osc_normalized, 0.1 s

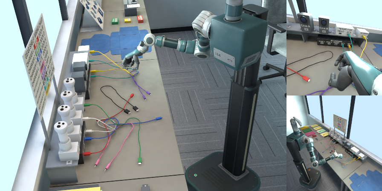R 269 -575 109, 35 28 -90, 63 -78 0, 13, tips 17 27 107, 17 66 108, 7 43 74, -10 40 66, -21 39 59. Base. Camera 1193 981 1168, -45 -69 -57, -82 57 -5

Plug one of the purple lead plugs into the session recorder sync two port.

[-0.021, 0.088, -0.038, 0.005, 0.003, 0.155, 0.73, 0.000, 0.000, 0.000, 0.000, 0.000, 0.000, 0.000, 0.000, 0.000, 0.000, 0.000, 0.000, 0.000, 0.000, 0.000, 0.000, 0.000, 0.000]
